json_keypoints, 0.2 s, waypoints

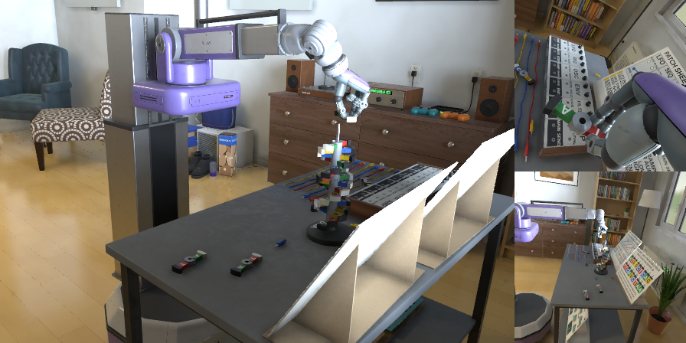R 688 3 298, -7 8 -99, 58 82 2, 8, tips 15 35 121, 23 59 122, 6 58 123, -8 28 64, -17 31 56. Base. Camera 1260 -1090 525, -60 74 -31, 77 63 3
{"arm": {"points": [697.2, -6.9, 417.4, 680.0, -8.7, 297.8, 696.4, 14.5, 298.5], "thumb": [14.7, 35.0, 121.5], "index": [23.0, 59.3, 122.0], "middle": [6.4, 57.5, 122.9], "ring": [-8.3, 28.4, 64.1], "little": [-17.4, 31.2, 56.2]}, "base": [0.0, 0.0, 0.000]}

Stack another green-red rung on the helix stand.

{"arm": {"points": [720.3, -66.0, 447.0, 706.3, -62.7, 327.5, 720.2, -48.4, 327.9], "thumb": [15.4, 51.0, 115.5], "index": [22.4, 53.3, 120.4], "middle": [5.5, 46.7, 118.0], "ring": [-8.7, 28.4, 63.0], "little": [-16.8, 31.3, 56.8]}, "base": [0.0, 0.2, 0.000]}
